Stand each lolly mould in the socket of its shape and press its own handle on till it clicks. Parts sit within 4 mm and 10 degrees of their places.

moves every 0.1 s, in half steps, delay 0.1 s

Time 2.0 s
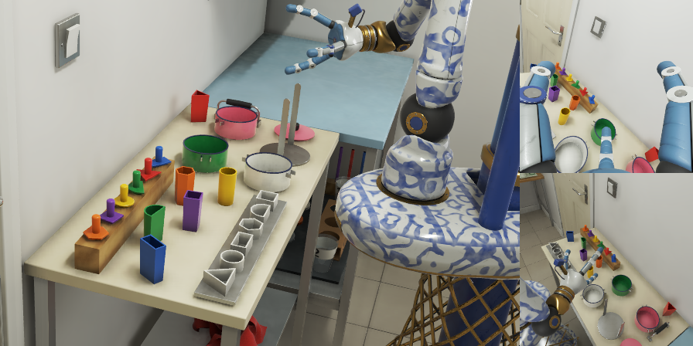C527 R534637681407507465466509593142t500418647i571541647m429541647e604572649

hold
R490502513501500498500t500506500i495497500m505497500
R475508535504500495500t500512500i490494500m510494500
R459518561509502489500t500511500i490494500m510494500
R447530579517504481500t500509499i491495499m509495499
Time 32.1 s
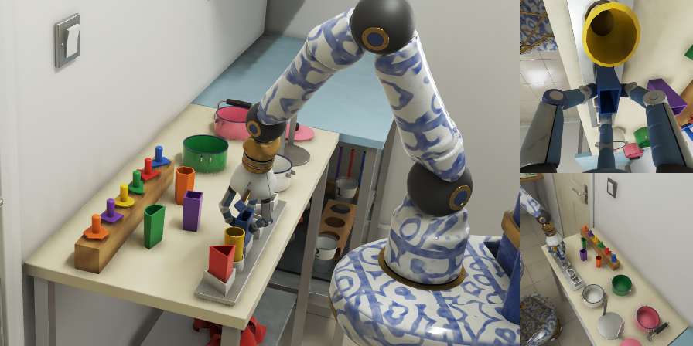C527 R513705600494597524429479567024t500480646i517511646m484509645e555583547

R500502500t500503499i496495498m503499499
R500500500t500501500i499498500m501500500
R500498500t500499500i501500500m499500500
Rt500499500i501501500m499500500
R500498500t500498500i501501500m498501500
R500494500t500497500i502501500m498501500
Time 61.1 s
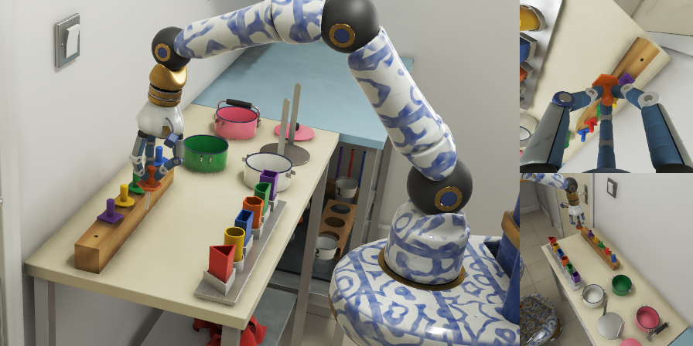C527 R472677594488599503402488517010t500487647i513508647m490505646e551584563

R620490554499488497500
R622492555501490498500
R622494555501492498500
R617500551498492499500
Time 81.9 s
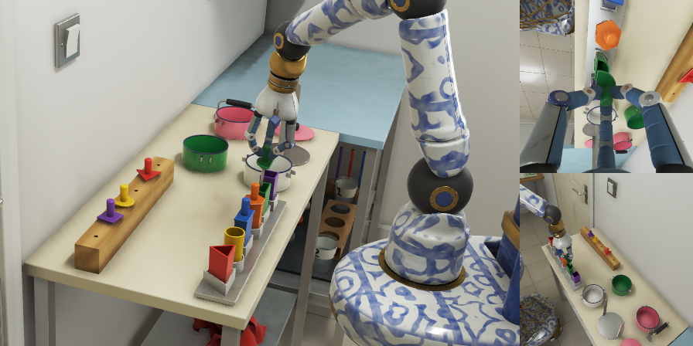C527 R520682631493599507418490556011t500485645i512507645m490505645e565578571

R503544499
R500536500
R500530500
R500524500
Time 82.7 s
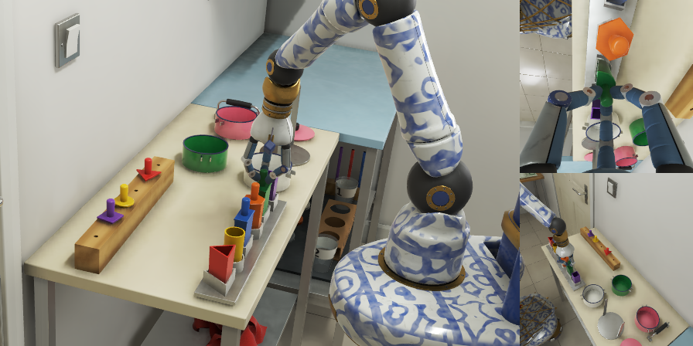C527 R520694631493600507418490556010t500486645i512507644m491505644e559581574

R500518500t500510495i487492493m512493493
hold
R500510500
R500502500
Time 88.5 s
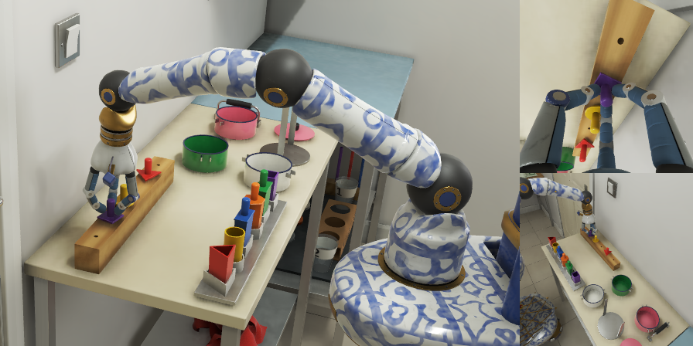C527 R446701598494599508411491544022t500481647i516510647m484510647e520615562

Rt500505500i496498500m504497500
R500500500i495497500m505497500
Rt500506500m505497500
Rt500506500i495497500m505497500
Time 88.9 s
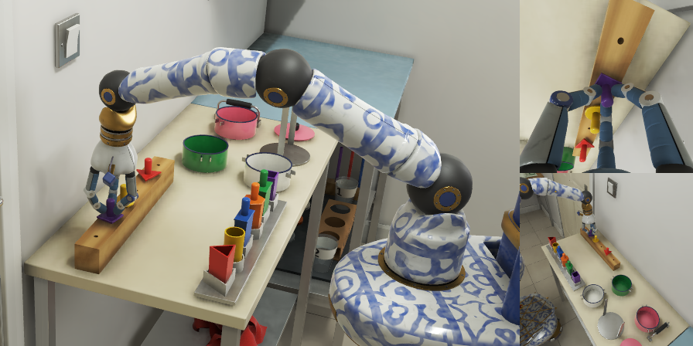C527 R446701598494599508411491544014t500485647i514508647m487507647e520615562

Rt500501499i500500499m505497499
R500502500t500505497i494496497m506497497
R500502500t500510494i487492492m512494492
Rt500512494i485491492m512493492
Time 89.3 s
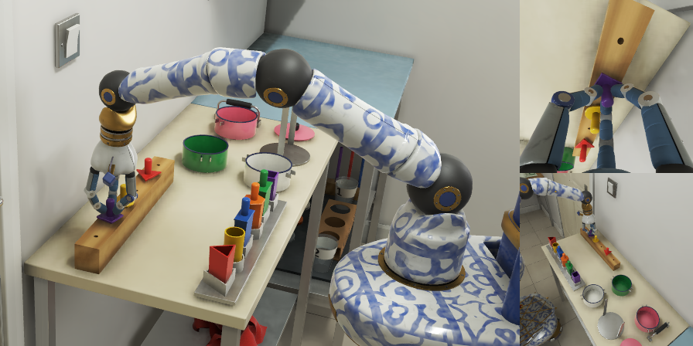C527 R446701598494599508411491544011t500486647i513508647m489506647e520615562

Rt500511495
hold
R500490500m512494493
R500462500i487491492
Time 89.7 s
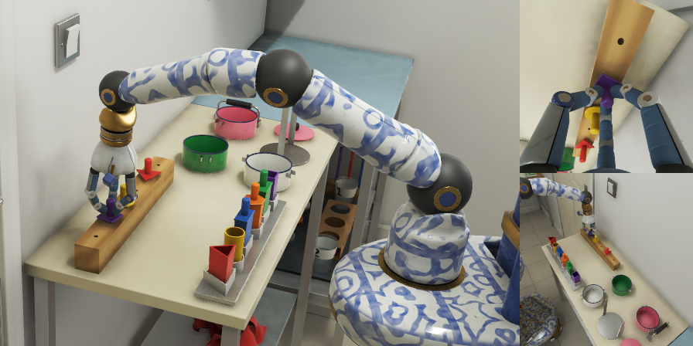C527 R446701597494599508411491544010t500487647i512508647m489506646e521614562

R505434502
R524414515
R546414530501498498500
R577434548501494498500m513493492
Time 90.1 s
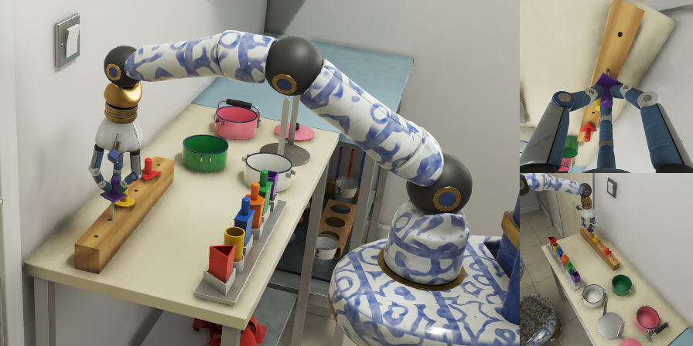C527 R450685600494599509411491544010t500487647i512507646m489506646e526606562

R596458559500492500500t500512494i485490491m514493491
R606472567500492500500t500514493i483489490m516492490
R607478568501492498500i482489489m517491490
R607482568501490498500
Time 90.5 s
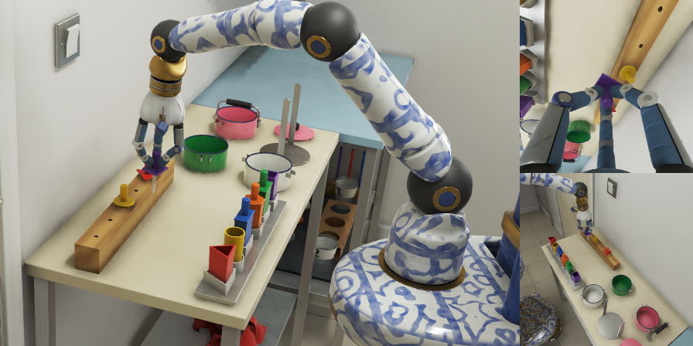C527 R471678614493599508408490538010t500487647i512507646m489505646e540591566

R609484569499490497500i482488489
R609486569499488497500t500514493
R607490568501488498500e553472519
R608492566501490498500e549476518
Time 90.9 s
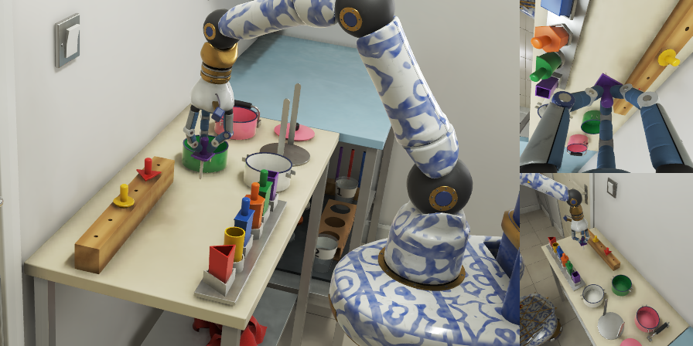C527 R494676628493599508405491531010t500487647i512507647m489505646e553583571

R608494566501492498500
R609498569499492497500
R602502566501492498500i483488489m516492490
R585508554i484489490
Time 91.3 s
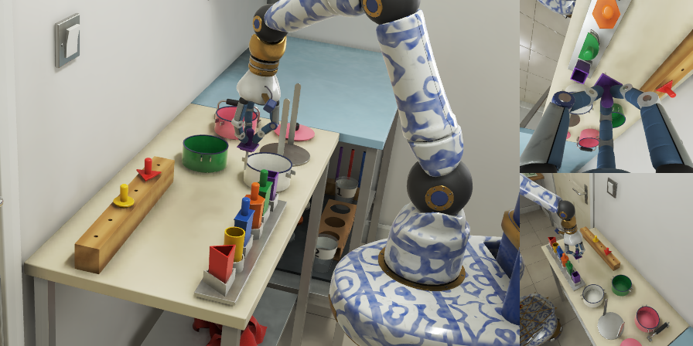C527 R516675642492599507403491524010t500487647i512507647m489505646e563579576

R563510540501498498500
R532506521t500512494i485489491m515493492
R510502507t500510495i488491493m512495494
hold
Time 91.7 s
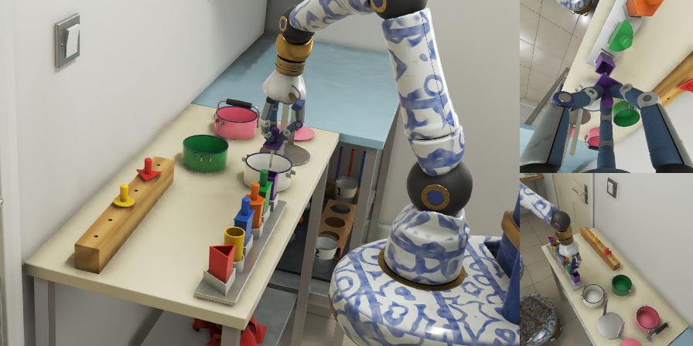C527 R525677647493599507403491523010t500487647i512507647m489506646e565579578

hold
Rm512494493
hold
R499508502498500499500
R497520501496498498500
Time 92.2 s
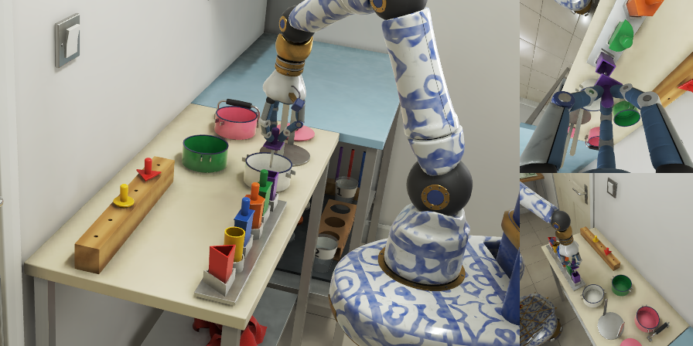C527 R525677647493600507403492524010t500487647i512507647m489506646e564579578

R497528503
R497530501496498498500
R499536502
R499544502
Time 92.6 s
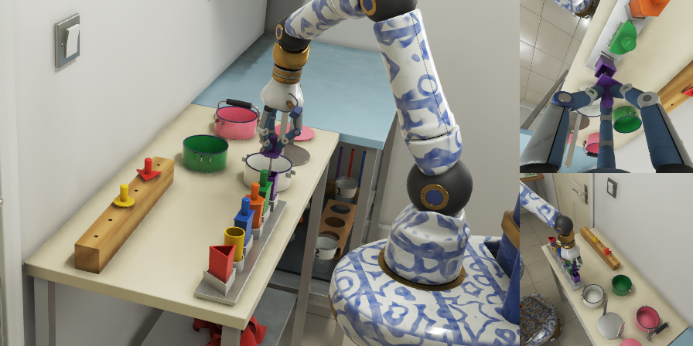C527 R525684647494600504403494523010t500487647i512507647m489506646e560582581

R500546500
R501540498
R500532500
R500524500
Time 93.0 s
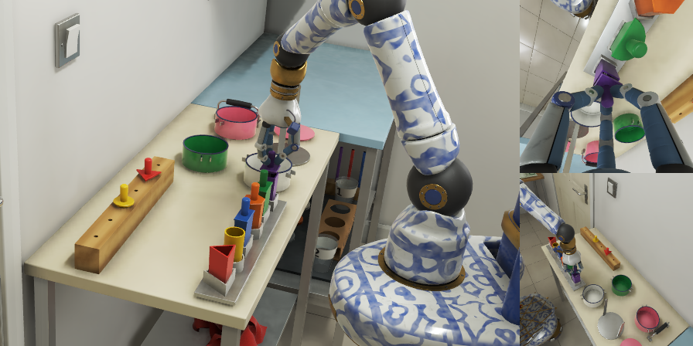C527 R525692647494600504403494522010t500487647i512507647m489506646e556584584

R500520500
R500518500
R500520500t500511494i486489491m513494492
R500524500t500512494i484488490m515493492
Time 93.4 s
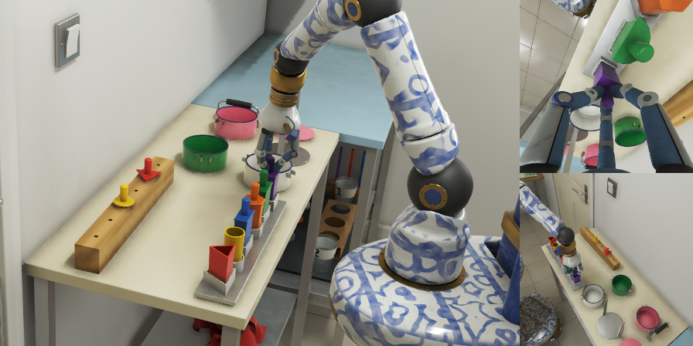C527 R525695647494600505403493522010t500487646i512507646m490506646e555585585

R500524500t500514493i482489489m516491490
hold
R498516499
R498508499
R498500499
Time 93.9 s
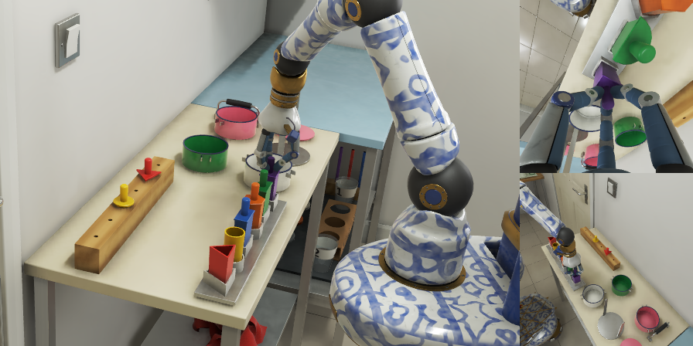C527 R525695647494600504403493522010t500488646i512508646m490506645e555585585

R500492500
R500484500
R500480500t500511495i485491492m514492493
R500486500t500510496i487492493m512493494
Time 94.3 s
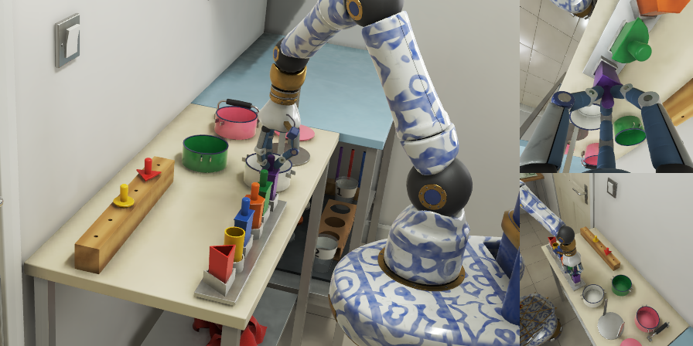C527 R525692647494600504403494522010t500487646i512508646m489506646e557584584

hold
Rt500510495
hold
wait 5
R500514500t500507497i491494496m508496496
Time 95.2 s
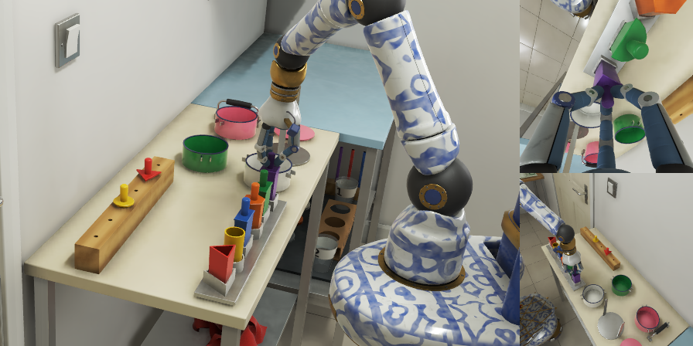C527 R525692647494600504403494522010t500487646i512508646m489506646e557584584

R500528500t500502499i498499499m502499499
R500522500t500499500i501500500m499500500
Rt500498500i501501500m499501500
R498502499t500498500i502501500m498501500
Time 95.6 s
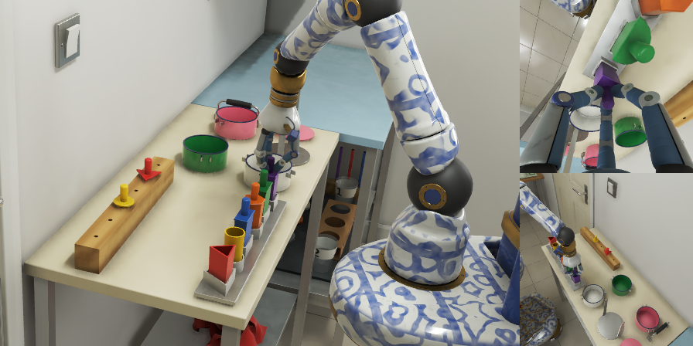C527 R525695647494600504403493523014t500486647i514509647m488507647e556585585

Rt500497500m498501500
R501496498t500493500i506503500m494504500
R501492498t500489500i509505500m490506500
R500474500i507503500
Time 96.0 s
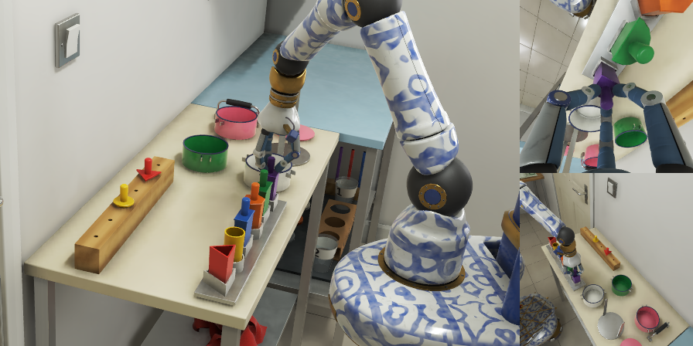C527 R525694647494600504403493522026t500479647i519511647m483510646e556584584

R493454497i504502500
R462440483
R427442467501498498500e491496465
R402458456503498499500e473506468
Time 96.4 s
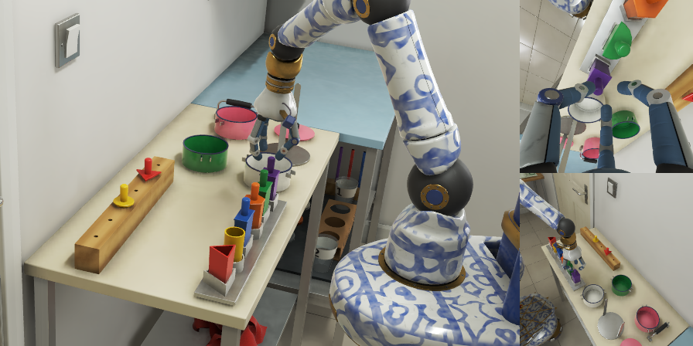C527 R517683644495600505403494522036t500474647i522513647m477513646e557582579

R392478451e461514474
R389494450502498501500e454522479
R387502449e449528481
R387506449501498503500e446534482
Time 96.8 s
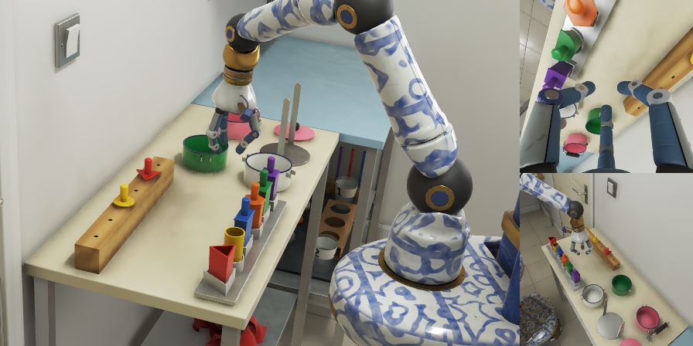C527 R494681633495600506402494521037t500474647i523513647m477513647e548587574

R387510449501498503500
R387516449
R389518450502498501500
R391522451504498502500
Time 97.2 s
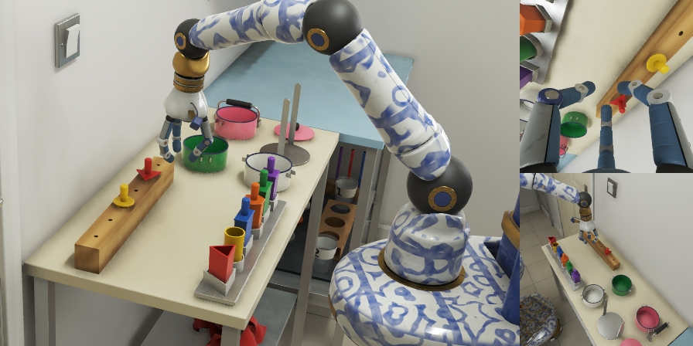C527 R470684623495600507402494520037t500474647i523513647m477513647e535597572

R394526452
R411530460
R433530470
R465518486
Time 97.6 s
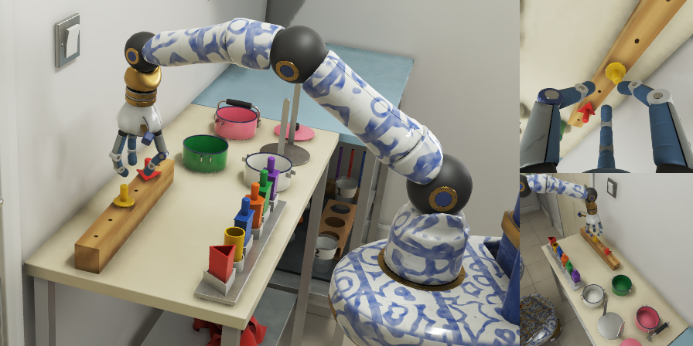C527 R451689614495600508402493520037t500474647i523513647m477513647e524609571

R488506497
R499500502
hold
R500502500t500503500i497498500m502499500
R499514502t500505500i495497500m504498500
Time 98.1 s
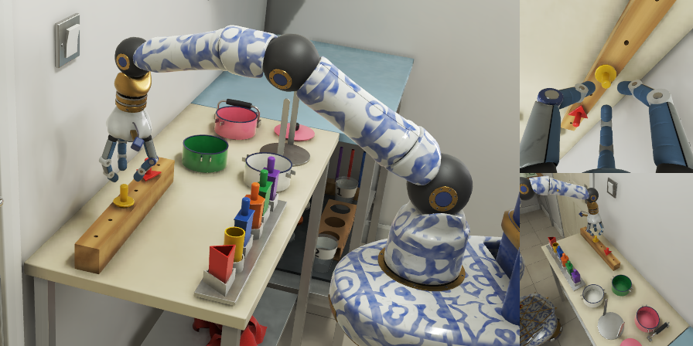C527 R450690614494599508402492519037t500474647i523513647m477513647e524611571

R497528503499498502500t500505500
R498536504t500504500m504498500
R501538503t500504499i495497498m504497499
R502534501t500501500i499499500m501499500
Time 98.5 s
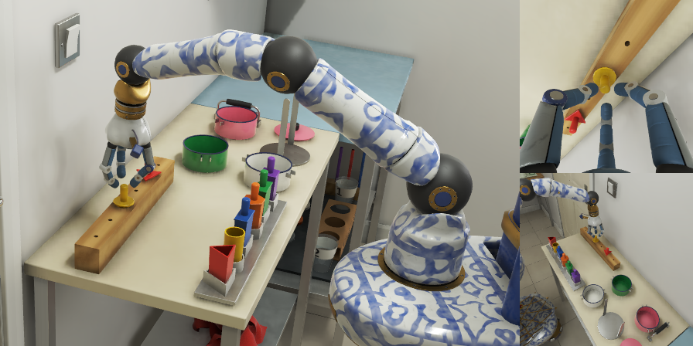C527 R449696614493599508402492519026t500479647i518510647m481511647e522613572

R500526500m501499500
R500514500
hold
R501500498
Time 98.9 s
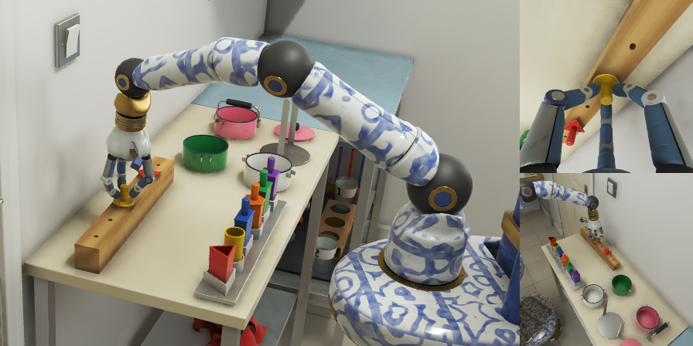C527 R449701614493599508402492519023t500480647i517510647m483510646e521614572

hold
Rt500503500i497498500m502499500
R500500500t500505500i495497500m504498500
Rt500505500
R500502500t500505500i495497500m504498500
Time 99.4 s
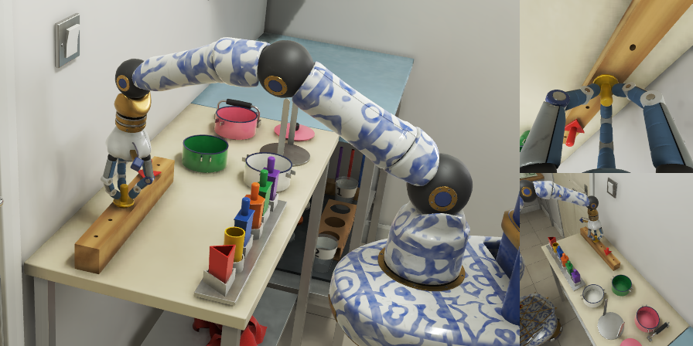C527 R449701614493599508402492519017t500483647i514508647m485509646e522614572

Rt500500499i499500499m504498500
R500500500t500499500m504498500
Rt500501500i498498499m501500500
Rt500507498i491494496m505497497
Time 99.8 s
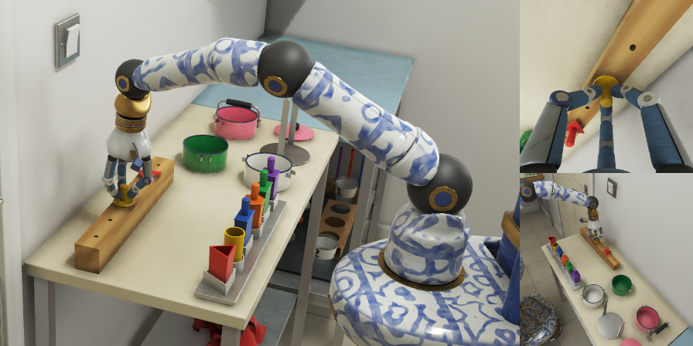C527 R449701614493599508402492519014t500484647i513508647m488507647e521614572

Rt500511495i486491493m511494493
Rt500511495i486492492m512493492
hold
Rm511494493
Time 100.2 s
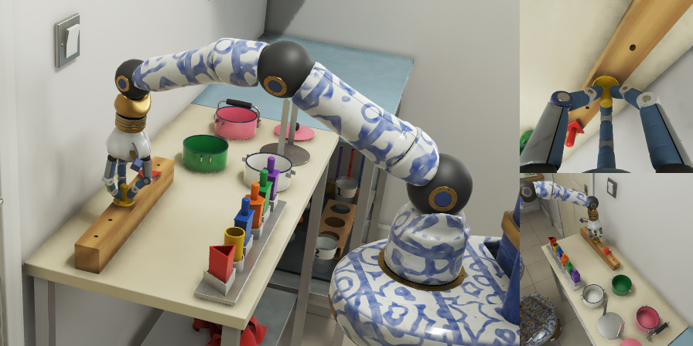C527 R449701614493599508402492519011t500486646i511507647m489506646e521614572

hold
R500494500m511494494
R500470500
R503442497
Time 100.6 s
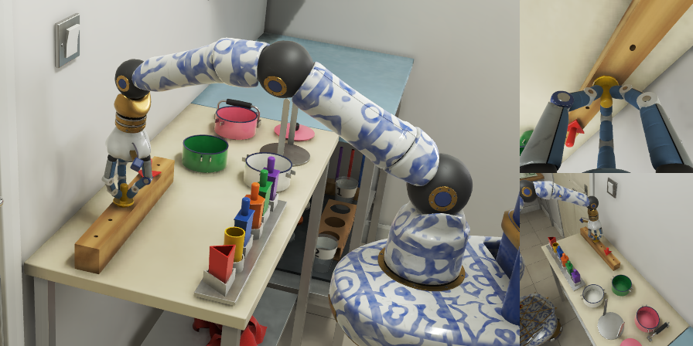C527 R449700614493599508402492519011t500486646i511507646m489506646e522613572

R521422488
R546420475e542434464
R576436458501500498500i486491492m512493493e562418451
R595458444t500512494i485490491m514493492
